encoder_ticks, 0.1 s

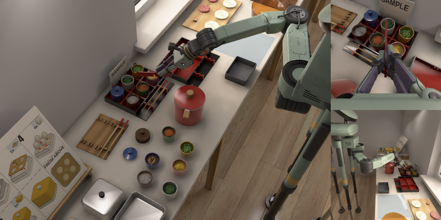R joints 74 95 -88 128 -106 49 31, 744 27 111, 59 36 -72, 52 -85 0, 4. Torso joints 604. Base. Camera 158 936 1247, 32 -52 -79, -84 -54 1
2886,3124,1048,3505,840,2608,2405,4,604,0,0,2048

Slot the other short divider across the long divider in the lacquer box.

2932,3125,1051,3541,771,2647,2521,0,604,0,0,2048
